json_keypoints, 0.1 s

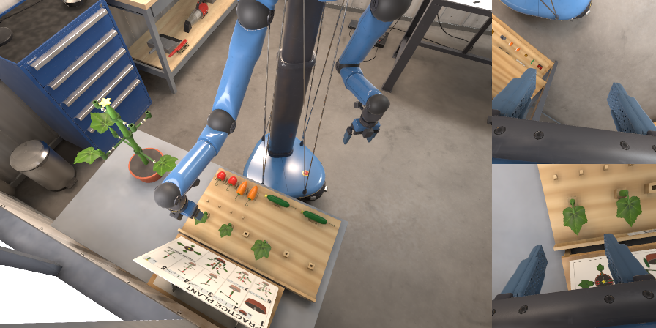R 551 -501 209, -12 9 -99, 51 86 2, 75. L 275 216 164, 0 0 -100, 0 100 0, 94. Base. Camera 907 -312 1158, -49 3 -87, 9 100 -2
{"right": {"points": [565.8, -512.4, 327.9, 527.0, -542.3, 208.4, 575.4, -460.0, 210.2]}, "left": {"points": [274.3, 215.6, 284.4, 274.5, 273.0, 164.5, 274.6, 159.0, 164.2]}, "base": [0.0, 0.0, 0.000]}

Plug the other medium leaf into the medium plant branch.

{"right": {"points": [580.1, -470.8, 301.7, 535.2, -497.2, 183.5, 580.8, -413.4, 186.0]}, "left": {"points": [274.1, 215.7, 284.4, 274.4, 273.0, 164.5, 274.4, 159.0, 164.3]}, "base": [0.1, 0.0, 0.000]}
